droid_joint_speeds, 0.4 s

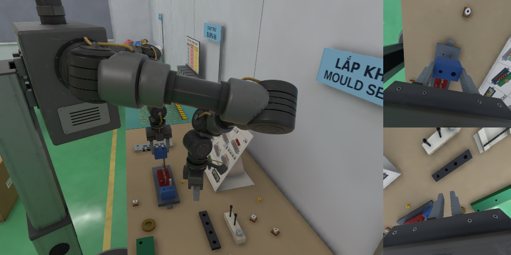R joints 80 43 -124 130 -60 -30 32, 320 -289 143, 0 0 -100, -67 -74 0, 16. L joints 79 2 -118 108 -66 -19 83, 363 48 131, 1 0 -100, 93 -37 1, 58. Torso joints 914. Base. Camera -53 -774 728, 52 72 -46, 81 -59 0

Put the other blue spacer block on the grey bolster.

[0.00, 0.00, 0.00, 0.00, 0.00, 0.00, 0.00, 0.86, -0.07, 0.00, -0.03, -0.09, 0.05, -0.04, -0.08, 0.59, 0.000, 0.000, 0.000, 0.000]
